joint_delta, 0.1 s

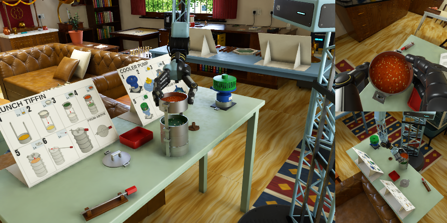R joints 35 67 7 114 -118 -50 90, 542 -18 230, 9 82 -57, 100 -7 6, 104, tips 0 -64 176, 30 45 178, 0 63 178, -30 62 178. Torso joints 863. Base. Camera 503 989 627, 6 -91 -41, -100 -5 -4

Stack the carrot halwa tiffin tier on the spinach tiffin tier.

R499504498496499497504486t500524499i500500500m500481500r500481499 B500500500
